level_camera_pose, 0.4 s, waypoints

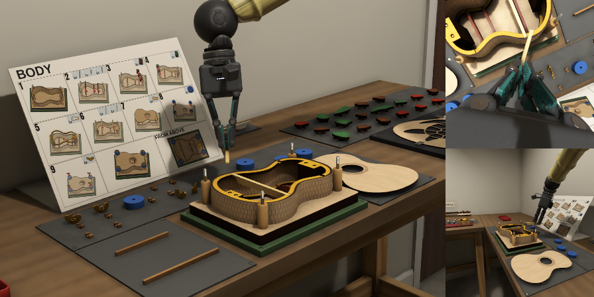R -10 441 1322, 5 96 -29, -100 5 -1, 5. Base. Camera 1437, -1 33 94, 100 4 0
R498610581505596471400505499005 B500500500

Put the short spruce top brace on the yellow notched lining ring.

R520609573524595481415512449000
